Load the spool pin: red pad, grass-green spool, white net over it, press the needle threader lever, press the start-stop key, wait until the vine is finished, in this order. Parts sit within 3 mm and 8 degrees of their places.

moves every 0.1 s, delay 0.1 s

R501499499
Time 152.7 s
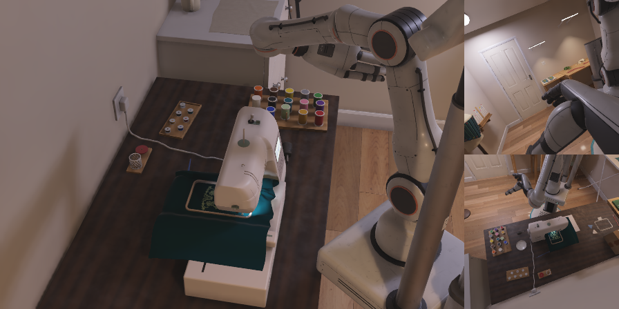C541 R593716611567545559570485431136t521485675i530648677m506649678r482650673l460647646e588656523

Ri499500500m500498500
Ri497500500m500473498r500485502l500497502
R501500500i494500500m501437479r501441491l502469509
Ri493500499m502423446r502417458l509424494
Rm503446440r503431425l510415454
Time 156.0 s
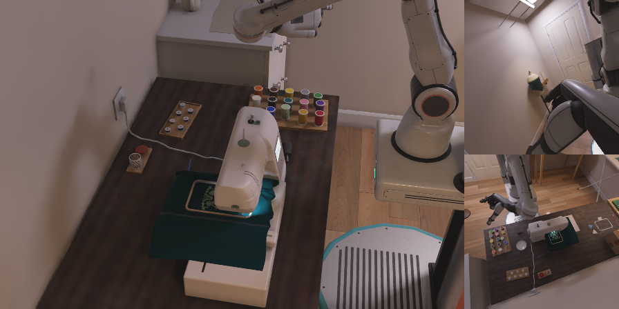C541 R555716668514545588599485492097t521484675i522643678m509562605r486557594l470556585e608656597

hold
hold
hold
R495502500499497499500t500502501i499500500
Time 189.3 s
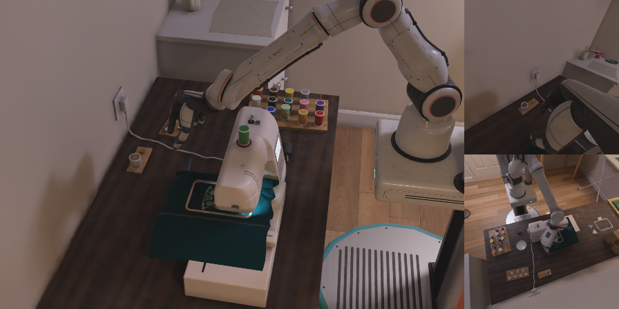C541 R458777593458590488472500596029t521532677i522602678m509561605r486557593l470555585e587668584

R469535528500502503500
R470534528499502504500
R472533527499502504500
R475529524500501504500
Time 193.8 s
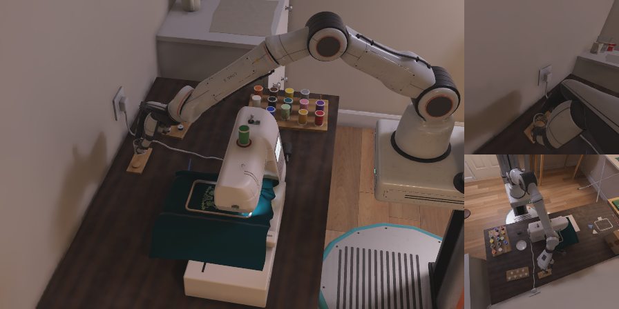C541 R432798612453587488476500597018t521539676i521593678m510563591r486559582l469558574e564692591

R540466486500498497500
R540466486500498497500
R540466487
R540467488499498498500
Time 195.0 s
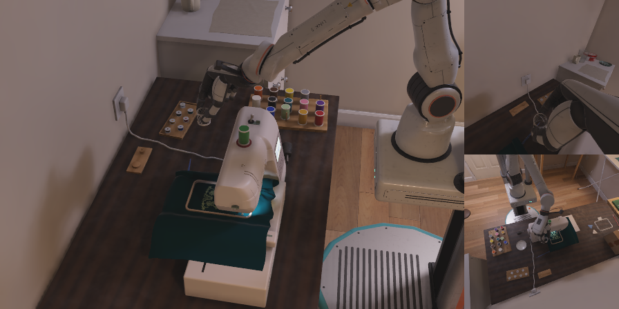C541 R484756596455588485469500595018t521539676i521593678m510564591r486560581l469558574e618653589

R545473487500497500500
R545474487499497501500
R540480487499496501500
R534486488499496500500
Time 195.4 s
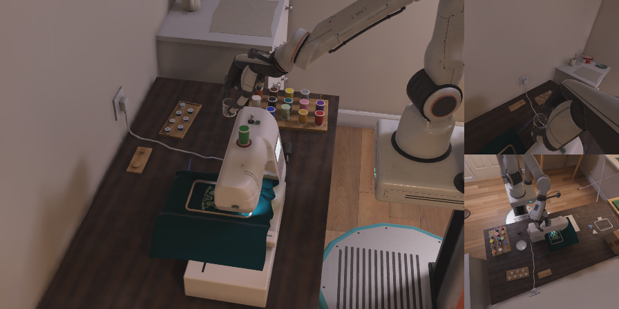C541 R502744590453587483465499594018t521539676i521593678m510564591r486560581l469558574e641650592

R523492490
R514496493
R507499497500499499500
hold
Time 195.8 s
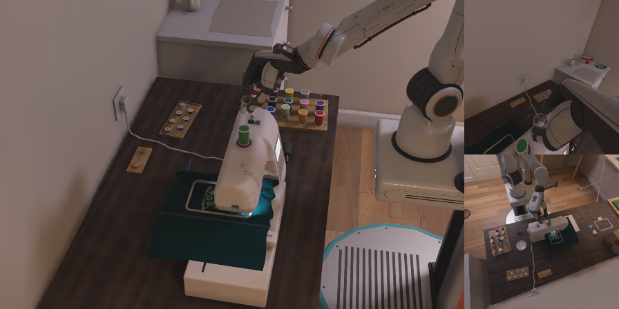C541 R513740586453586481462499593018t521539676i521593678m510564591r486560581l469558574e653651595

hold
hold
hold
hold
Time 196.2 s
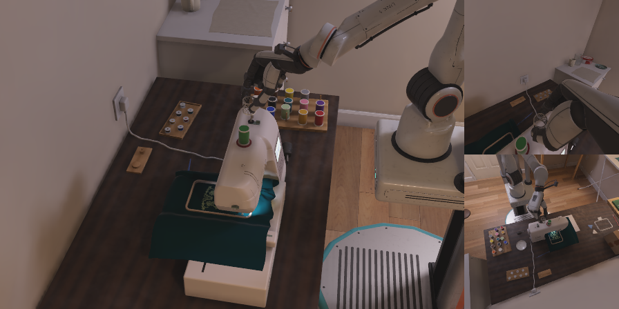C541 R514740586454587481461500592018t521539676i521593678m510564591r486560581l469558574e654651596

hold
R498499493
R496499485
R493500475
R492501470
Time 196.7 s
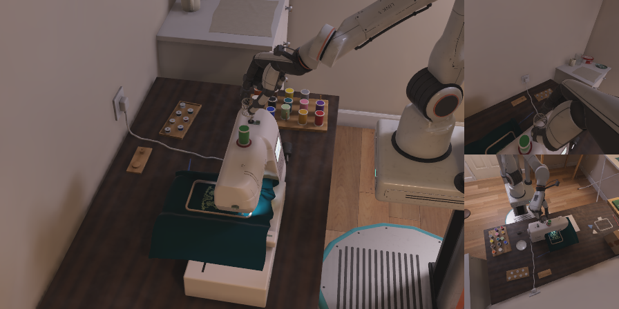C541 R513740583454587481461500592018t521539676i521593678m510564591r486560581l469558574e652651596

R493503475501500500500
R495505484
R498507493
R500508498499499500500
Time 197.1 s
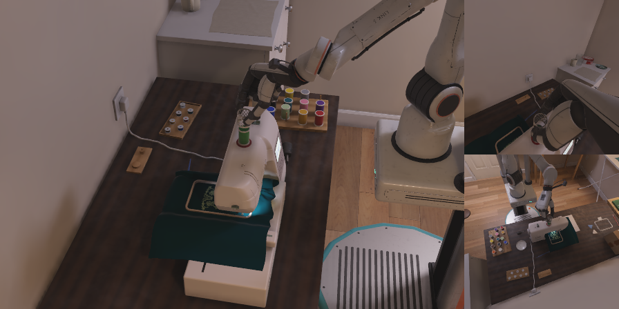C541 R510741572454587483462498592018t521539676i521593678m510564591r486560581l469558574e644650594

R501507501
R501506502
hold
hold
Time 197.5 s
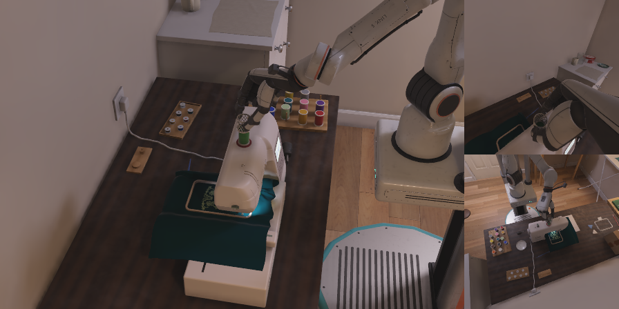C541 R510745571454587482461499592018t521539676i521593678m510564591r486560581l469558574e643650593

hold
R501505501
R501512501
R501517501
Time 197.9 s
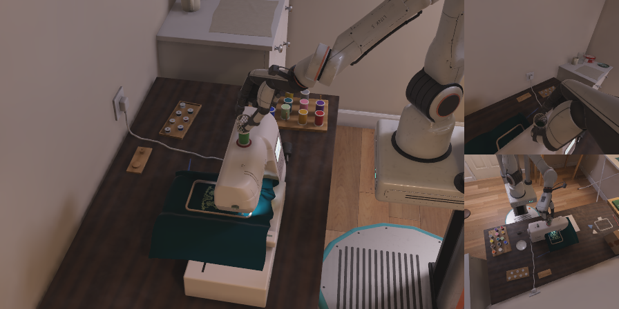C541 R510746571454587481461499592018t521539676i521593678m510564591r486560581l469558574e643650593

R500518501
R501516500
R501513501t500505499i501495499
R501507501t500502500i500498500
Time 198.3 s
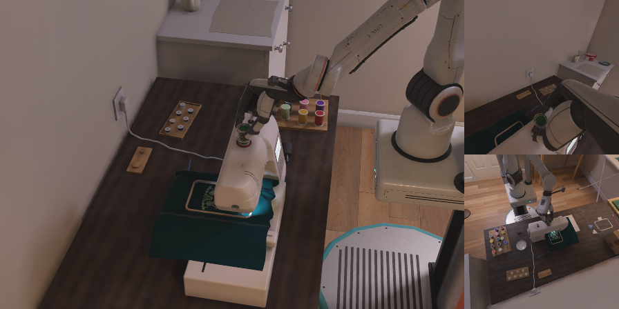C541 R510753571454587481461499592018t521539676i521593678m510564591r486560581l469558574e639650591

Rt500499500i500501500
R501500501t500499500i500501500
Rt500498500i500502500
Rt500498500i500502500
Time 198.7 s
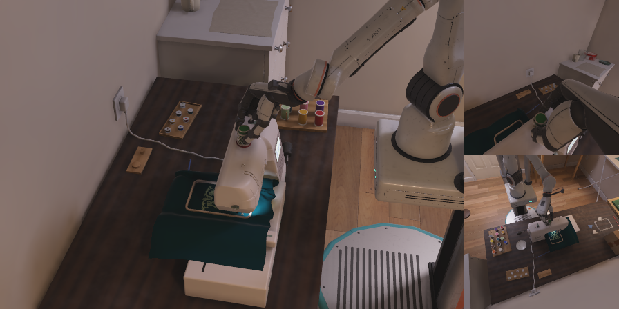C541 R510755571454587481461499592020t521538677i521594679m510564591r486560581l469558574e638650591

Rt500494500i500506500m500499502r500499502l500499502
Ri500506499m500497505l500500504
R500499500m499500508r500498509l500500505
Rm499500509l500500504
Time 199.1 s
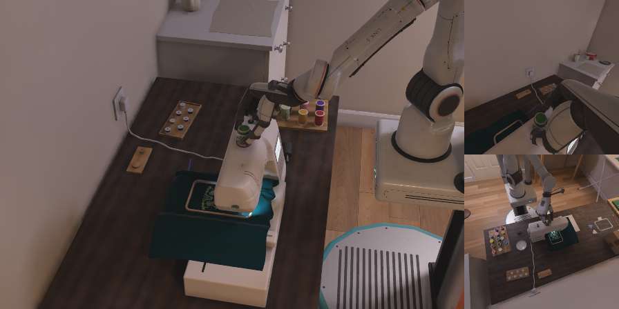C541 R510756571454587481461499592027t521533677i521600678m510562593r486559583l469558576e638650591

Rm500500508r500499506
R500495501m500500503r500500503l500500502
R500487501i500499500m500500503r500500503l500500502
R493479496501500501500
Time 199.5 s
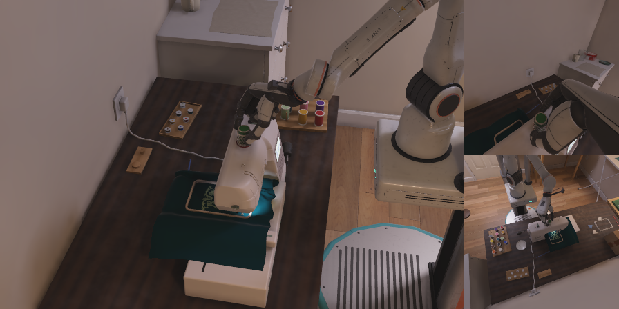C541 R510755571454587481461499592029t521531677i521602678m509561603r486557591l469558580e638650591

R482475489503500503500m500500503l501499501
R474479479505500504500l501499501
R472487470506500504500l501499501
R480497462507499505500l501499501
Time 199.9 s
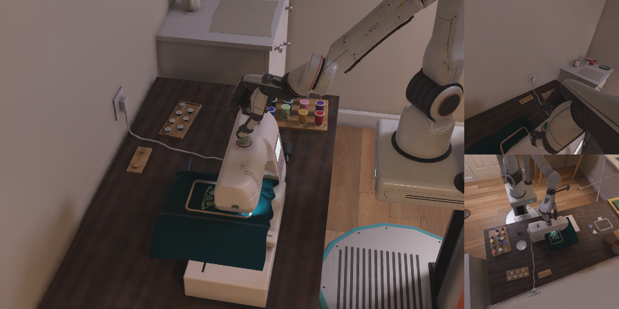C541 R503746567451586485461494592029t521531677i521602678m509561605r486557593l469557582e635650589

R496507457507499504500l501499501
R510513455507498504500l501499501
R519515454507498504500l500499501
R520516453506498504500
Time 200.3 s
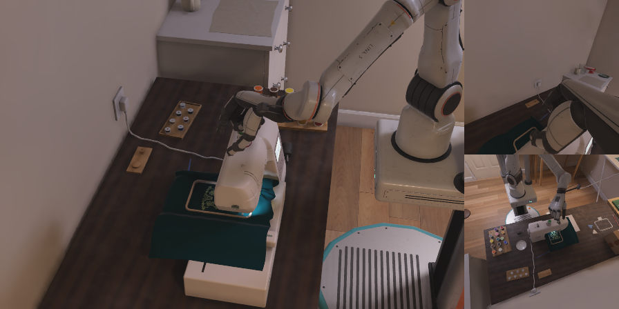C541 R499746552448585493461484591029t521531677i521602678m509561605r486557594l470556584e624652580

R516515451506498505500
R513517451507497505500
R513518451506497506500
R516522456506497506500
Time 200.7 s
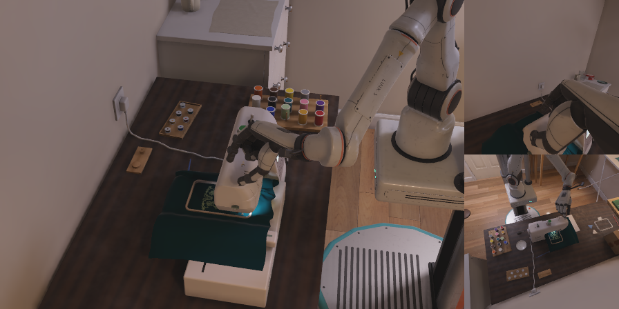C541 R507754529441581501460470587029t521531677i521602678m509561605r486557594l469555584e617657566

R519527461506498506500
R521534468506498505500
R522541475506499505500
R521542482505499504500
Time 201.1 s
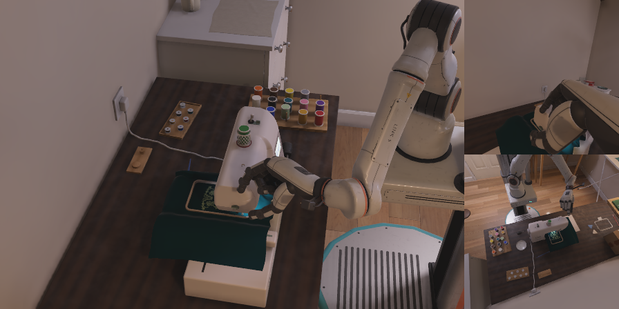C541 R514765511434575508462458582029t521531677i521602678m509561605r486557594l469555584e613666549

R518538488504499503500
R514528492503499502500
R509518495502499502500
R505509498
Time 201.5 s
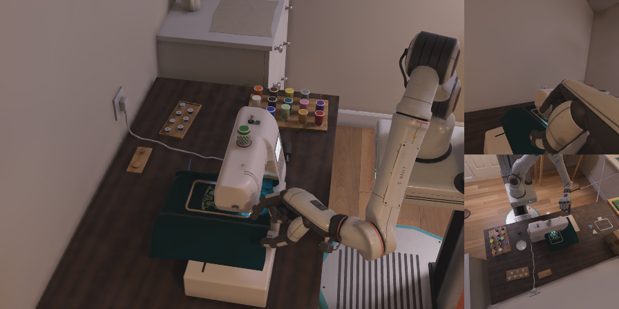C541 R522781505430570513464450579029t521531677i521602678m509561605r486557594l469555584e611677535

hold
hold
hold
Rt507503501i500506501m500500501
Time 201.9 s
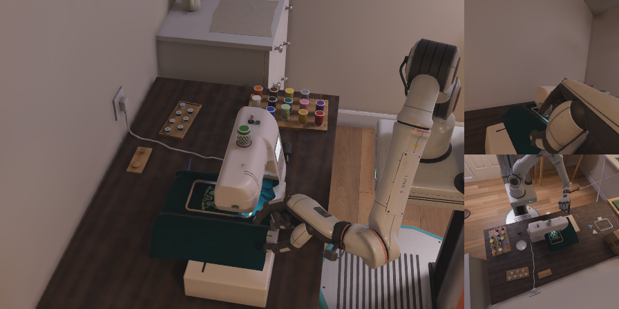C541 R523784504429569513464449578029t521531677i521602678m509561605r486557594l469555584e611679533

Rt541523496i500529500m499502521r500499507l501500502
Rt568551479i504567486m496543565r498513549l500499519
Rt565576455i511582468m493617561r491573576l489531557
Rt526585439i512560468m499642517r490634543l475591552
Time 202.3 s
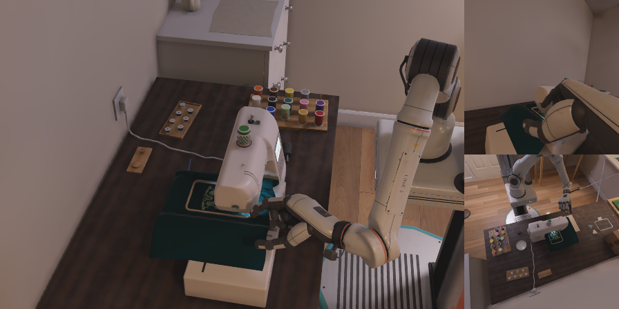C541 R523784504429569513464449578027t564554673i522636677m507566637r486555610l470554590e611679533

Rt488568447i512530478m502602477r492623498l470609517
Rt480536473i507513488m503550473r498567474l482579482
Rt488509495i504504496m500517488l496529483
Rt496494510i502491509m500464521r501489508l500505496
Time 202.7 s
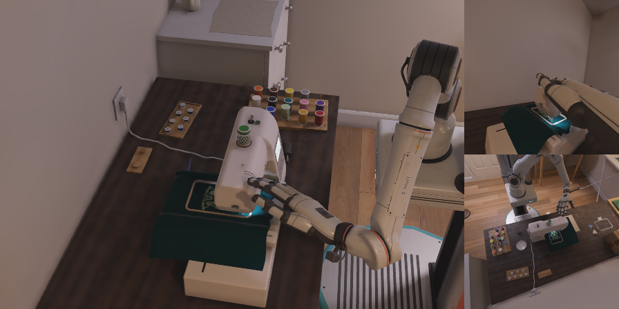C541 R523783504429569513465448578038t585644606i537699643m506708654r475694650l441661633e612679533

Rt491483520i503479518m500386518r504429525l505468518
Rt479475523i503463526m501355460r508369490l518408510
Rt466474517m499377427r509380432l526391463
Rt475482510m501461431r498437417l519427436
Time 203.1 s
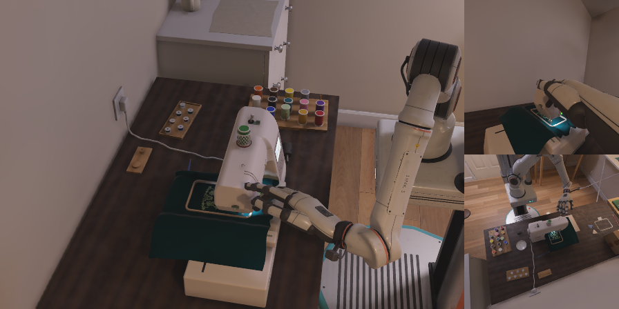C541 R523783504429569514465448578000t572629627i541678661m507594667r486616670l450625648e612679533

Rt487491503i500491504r500487451l511480444
Rt498497499m500500490r502503486l504500480
Rm500501492r501501494l501501496
R498502503t500499499i500499501m500502494r501501497l501501497
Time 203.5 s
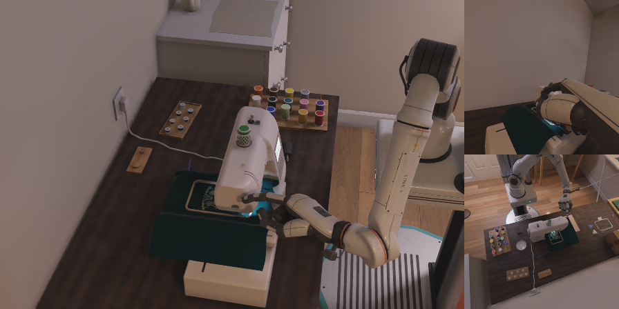C541 R523783505429569513464449578000t547612635i541657671m508556597r485553588l469552581e611679533

R494506506r500500497l500500497
R489510511r500500498l500500497
R485513514l500500498
R486515513l500501499
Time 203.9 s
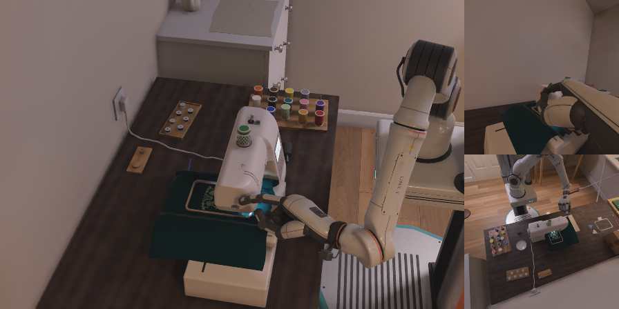C541 R520786507429569513464449578000t547611634i541656672m508557591r486554584l469552579e609680533

R492515509
R498512505
R501511503
R501509502
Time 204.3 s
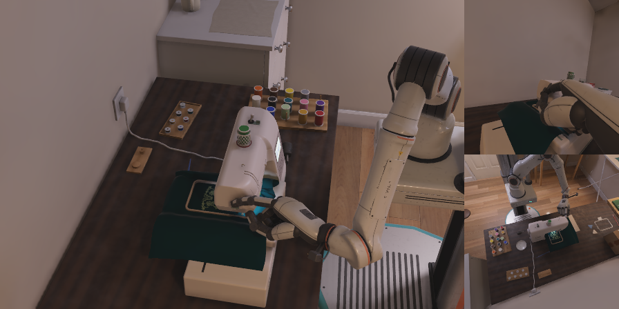C541 R516793510429569513464449578000t547611634i541656672m508557591r486554583l469553578e606683532

R501508502
R501509503i499499500
R501509503i498499500
R500509503
